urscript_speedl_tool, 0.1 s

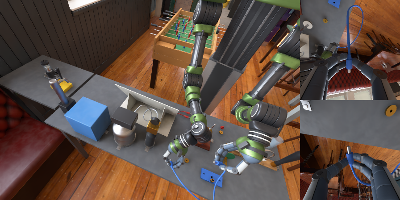R 180 724 197, -12 90 -41, 99 8 -12, 7, tips 0 -11 143, 12 14 146, -12 12 146. L 321 517 147, -47 86 -18, -2 -21 -98, 8, tips 0 12 144, 12 -13 146, -12 -14 146. Base. Camera 862, 7 76 65, 100 -10 0

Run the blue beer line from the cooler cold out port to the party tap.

speedl(in_tool([-0.055, -0.035, -0.043, 0.02, -0.37, 1.06]), a=5) # right
rq_move(255) # right
set_thumb([0.000, 0.000, 0.000]) # right
set_index([0.000, 0.000, 0.000]) # right
set_middle([0.000, 0.000, 0.000]) # right
speedl(in_tool([-0.018, 0.011, -0.055, -0.09, 0.03, -0.12]), a=5) # left
rq_move(255) # left
set_thumb([0.000, 0.000, 0.000]) # left
set_index([0.000, 0.000, 0.000]) # left
set_middle([0.000, 0.000, 0.000]) # left
set_base([0.000, 0.000, 0.00])
